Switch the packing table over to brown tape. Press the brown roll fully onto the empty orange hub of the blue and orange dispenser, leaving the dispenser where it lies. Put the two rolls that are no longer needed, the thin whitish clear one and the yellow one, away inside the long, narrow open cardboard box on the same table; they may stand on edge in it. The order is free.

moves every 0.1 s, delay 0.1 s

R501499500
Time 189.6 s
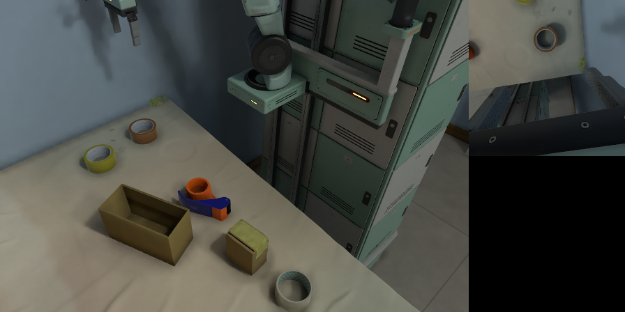C542 R420620514500600500436500576110e498530498

R501514499500499500500
R500536499500497500500
R499555498500496500500
R499561497500496500500
R499562497500496500500
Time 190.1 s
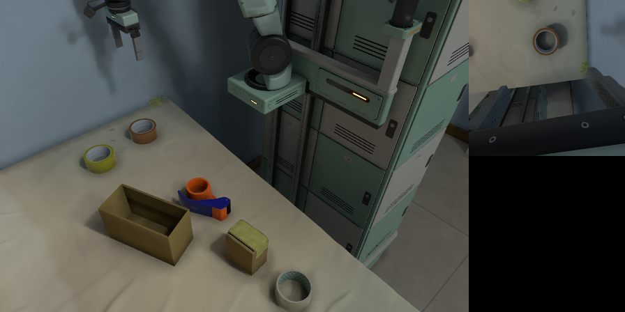C542 R420638513501600500432500574110e490533498

R499562497500496501500
R499561497500496501500
R499561497500495501500
R499561497500495500500
R499561497500496500500
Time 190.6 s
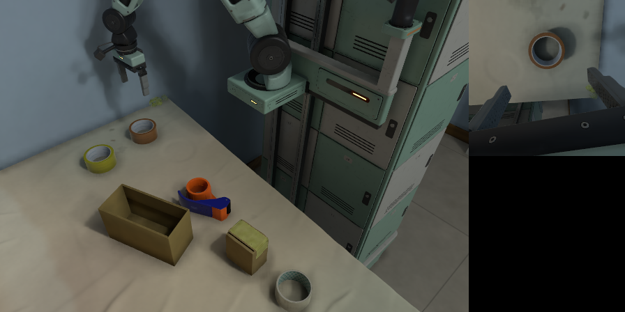C542 R418668512500600500427500568110e471544499

R499561497500496500500
R499561498500496501500
R499547498500496501500
R500524499
hold
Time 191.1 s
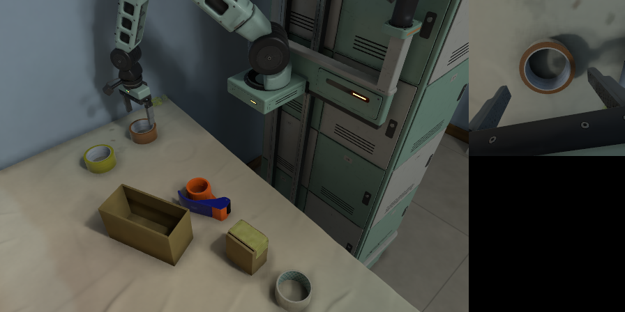C542 R418693511501600500423500564110e455558502

hold
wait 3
R502498500
R502497500
hold
hold
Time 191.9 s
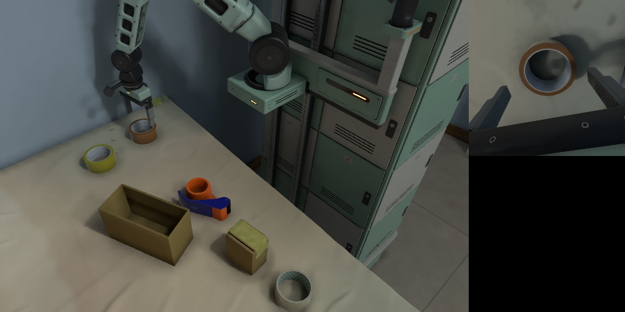C542 R418692511500600500423500564110e455557502

hold
R501513500
R500526500
R501534500
R501529500
R502520500
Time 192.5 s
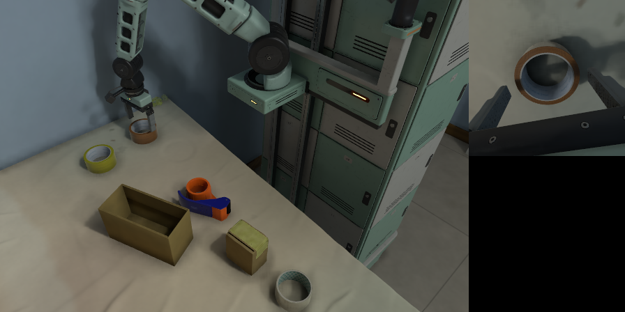C542 R418702511500600500423500564110e449565503

R501510500
hold
R501500500
R501499500500500500460
R501499500500500500460
R501499500500500500460
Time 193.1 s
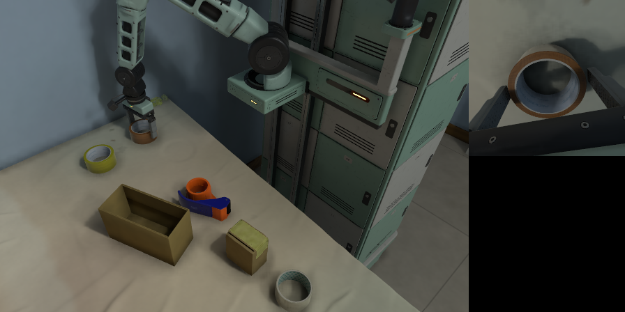C542 R418706511500600500423500564110e447568504

hold
R501499500500500500460
R501499500500500500490
R501499500500500500490
R501499500500500500490
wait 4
R507484492
R513470483
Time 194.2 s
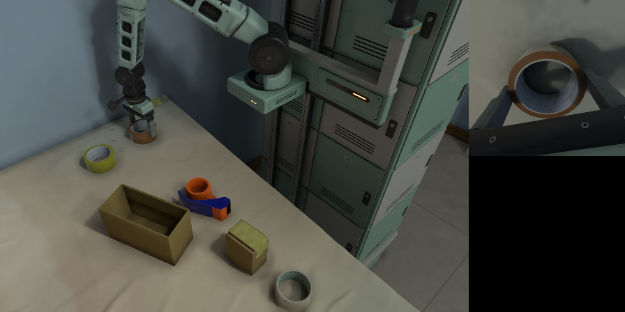C542 R418705510501600500423500564097e448567504

R521463472500499501500
R526468467500498500500
R530473460500498500500
R532478456500498500500
R534483454500498500500
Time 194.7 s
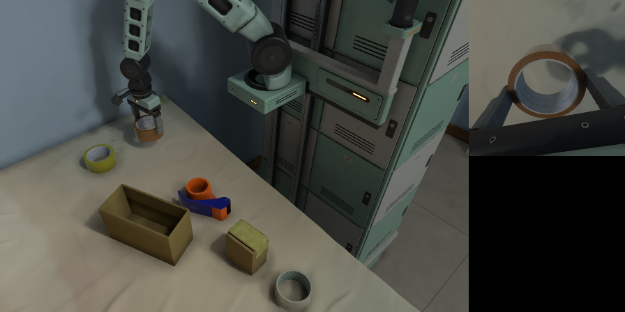C542 R430691494500600500422500562097e461552491

R536486453
R537488452500498499500
R536490453500498500500
R535492453500497500500
R536494452
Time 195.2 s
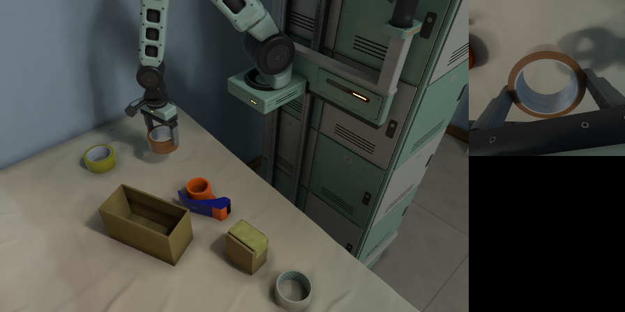C542 R447686471500600500420499559097e473546475

R536496452499498500500
R537498451499498500500
R537500451
R536503451500498500500
R536507452500498500500
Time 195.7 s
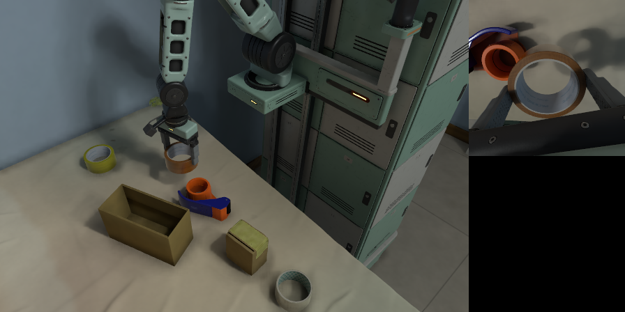C542 R463686448500600500418500557097e485545459

R533509455500497500500
R522507471
R510502488
R502499499
hold
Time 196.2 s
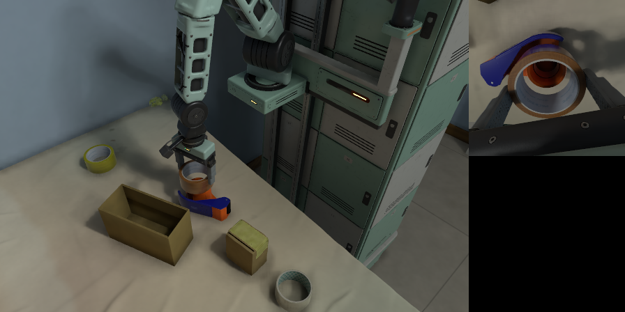C542 R472688435500600500416500555097e491547449

hold
hold
hold
R500500501
hold
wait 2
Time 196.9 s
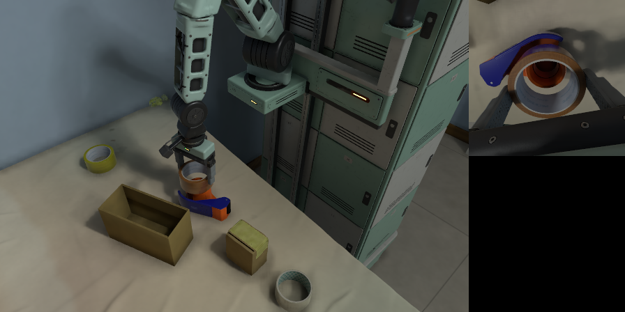C542 R472689436500600500416500555097e491548449

R501507500
R502516499
R502525499
R501527500
R501527501
R501524500
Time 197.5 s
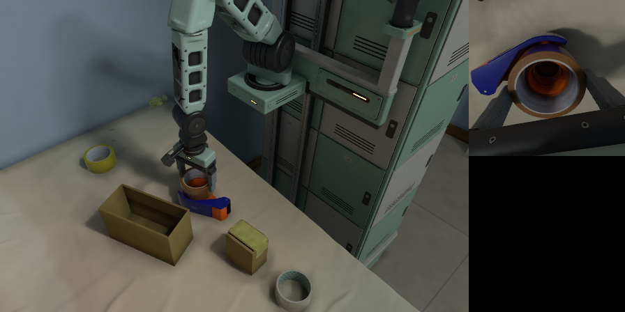C542 R472698435500600500417500555097e482556444

R501516500
R501508500500500500510
R501502501500500500508
hold
hold
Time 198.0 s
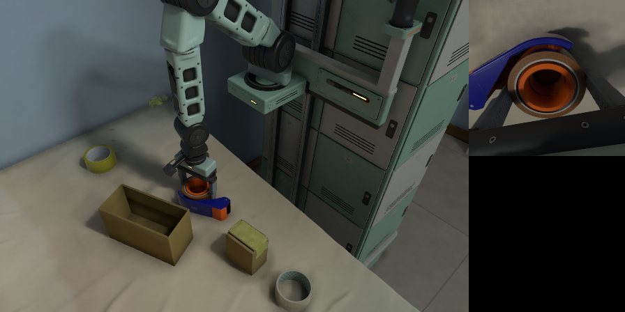C542 R472704435500600500417500555097e478561442

hold
hold
hold
hold
R500489500
R500480500
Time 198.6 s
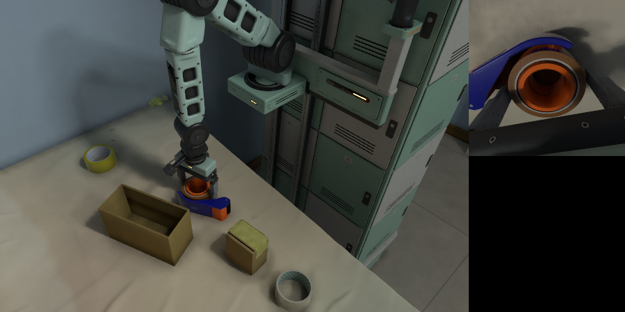C542 R472704435500600500417500555105e479560442

R501480500
R501490500500500500474
hold
R501500501
R501501501
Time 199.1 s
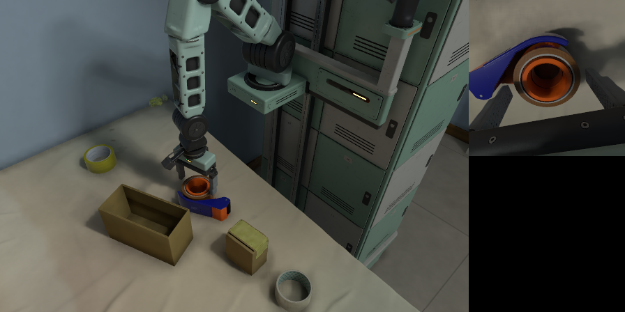C542 R472699435500600500417500555105e483556444

hold
hold
hold
R501499500
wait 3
R501503500
R501507500
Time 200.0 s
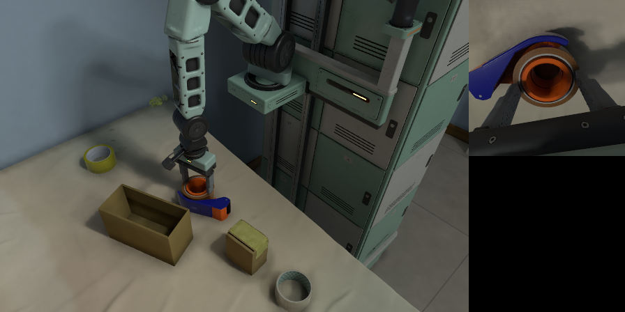C542 R472699435500600500417500555079e482556444

R501508501
R501507500
R501509501
R501510501500500500500
R501511501
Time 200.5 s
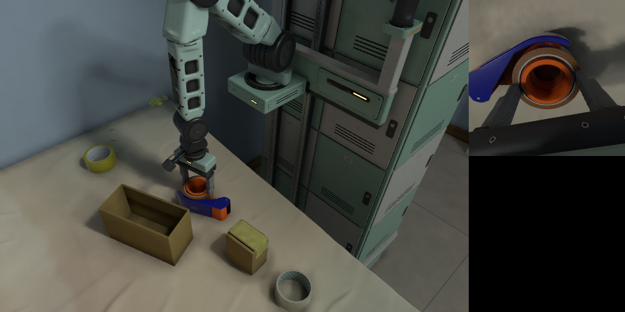C542 R472700435500600500417500555079e481557444

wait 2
R504494495500498500500
R508478489499495500500
R514466478498490500500e540473504
R519463471498487500460e546474503
R525468461498483500460
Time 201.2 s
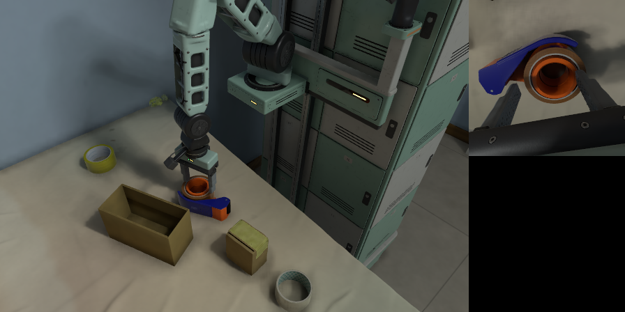C542 R476692430500600498412501548079e493550445

R528473457497481500460
R531478453497479500500
R532481451497479500481
R533484449497478500500
R533486449497479499500
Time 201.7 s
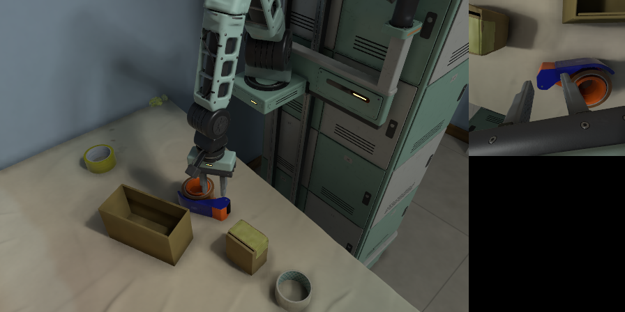C542 R489681408501600494401502517039e509546443

R533489449496479499500
R534492448496479500500
R533496449496479500500
R534499449497479500500
R532504450497479500500
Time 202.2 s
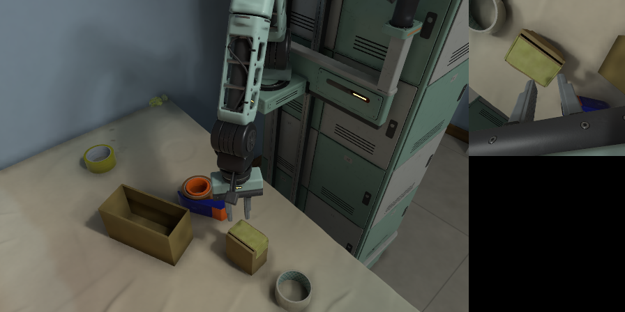C542 R505677383505599490402503481030e515550436

R532509451497479500500
R531516452496479499500e506528472
R530523455496479499500
R528532459496479499500
R524535465496480500500
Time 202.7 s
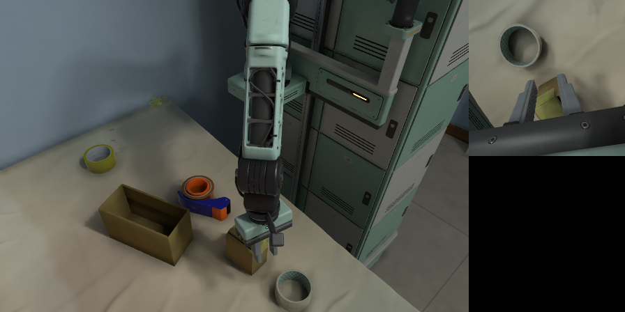C542 R520684360509599488414502448030e518564422

R514525478497487500500
R506511491
R501501499499499500500
hold
hold
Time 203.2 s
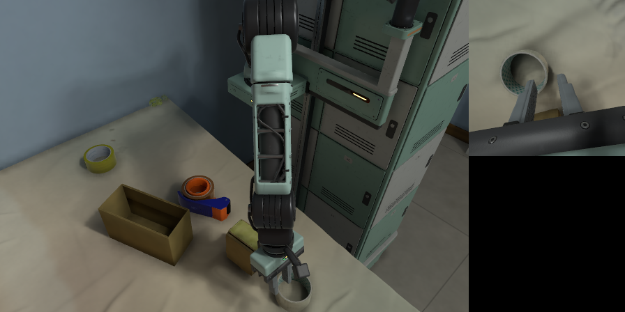C542 R525693352511598486424500436030e518571417

R502513499
R505525497
R506533496
R505528496
R503520498
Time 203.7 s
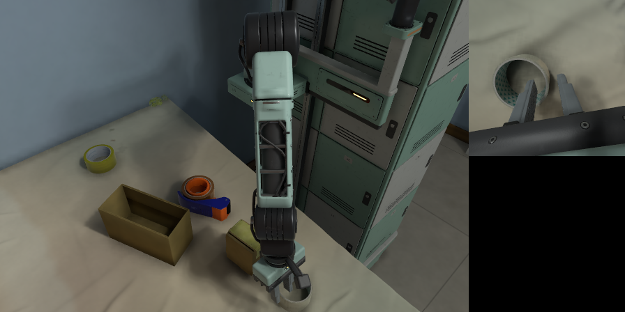C542 R526703351511598487423500436030e518579413

R502510499
hold
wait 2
R500499500500500500470
hold
hold
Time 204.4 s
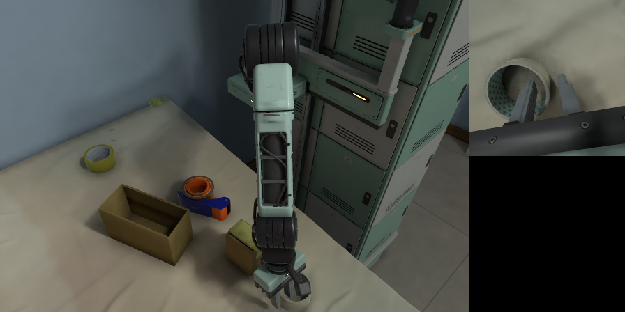C542 R527706350511598486423500436030e518582412

hold
hold
hold
hold
hold
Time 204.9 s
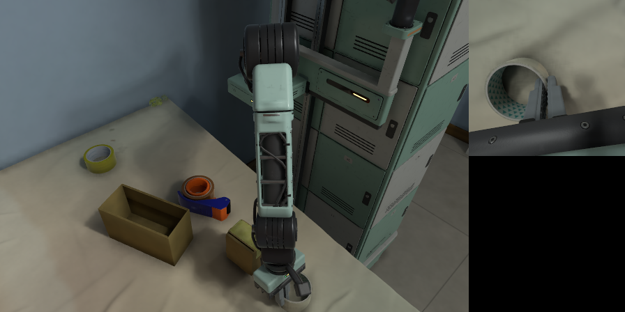C542 R527706350511598486423500436005e518582412

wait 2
R499481502498499502500
R496461502497498503500
R493445503494497505500
R490445505492496506500
R487445506490495508500
R483445507489495509500
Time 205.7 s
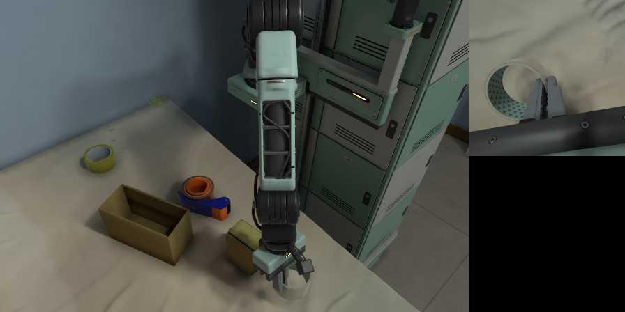C542 R523686351505597478427489433005e520563423

R479445510488495510500
R475448513488495510500
R471453515488495510500
R466457517488495510500
R461463521487494510500
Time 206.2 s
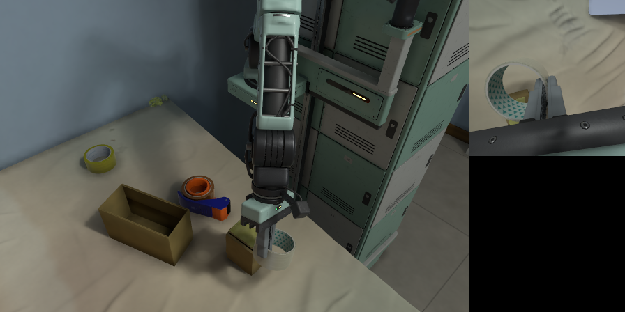C542 R512662357493591459436464432005e522545441

R458469523487494510500
R454478526487495510500
R453484527488495509500
R451491528488495510500
R451497528488494510500e472497514
